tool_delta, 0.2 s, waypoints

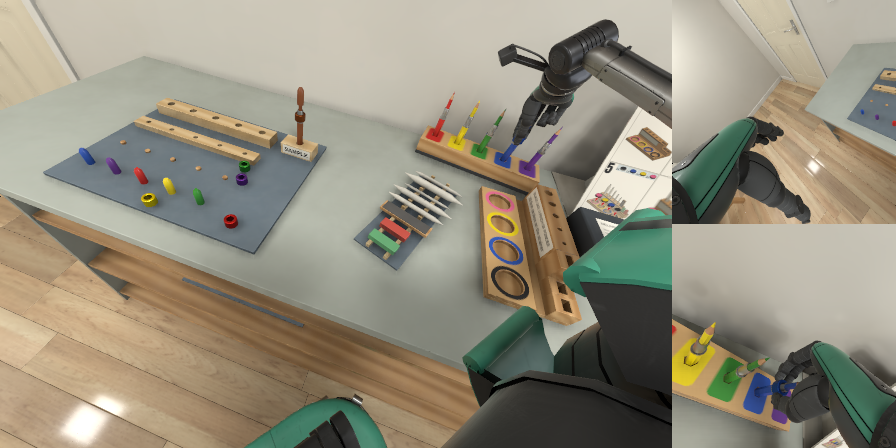R 471 289 555, 11 99 -8, 58 0 81, 15, tips 15 32 124, 23 62 125, 6 63 126, -9 40 61, -21 39 55. L -450 -86 94, 0 100 0, 76 0 -65, 96, tips 15 12 123, 21 -106 124, 4 -106 125, -13 -107 122, -28 -104 102. Base. Head -32 39. Camera 1204, 9 76 64, 99 -12 0

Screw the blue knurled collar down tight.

R500502499508499558485t500511497i500497499m500491497r500500497l500500498 L500500500 B500500500 E500500
